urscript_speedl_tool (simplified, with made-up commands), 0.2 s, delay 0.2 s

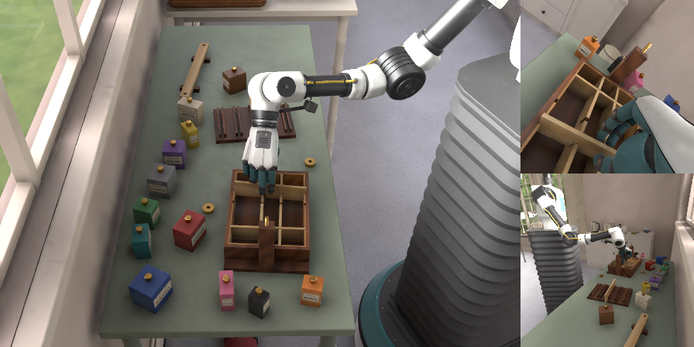R 18 951 934, -1 100 -7, -11 -7 -99, 14, tips 15 32 125, 24 61 125, 6 61 125, -10 40 66, -21 39 59. Base. Camera 1030, 0 70 71, 100 0 0

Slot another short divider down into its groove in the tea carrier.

speedl(in_tool([-0.043, 0.008, -0.002, 0.00, 0.00, 0.00]), a=5)
rq_move(217)
set_thumb([0.000, 0.000, 0.000])
set_index([0.000, 0.000, 0.000])
set_middle([0.000, 0.000, 0.000])
set_ring([0.000, 0.000, 0.000])
set_little([0.000, 0.000, 0.000])
set_base([0.000, 0.000, 0.00])
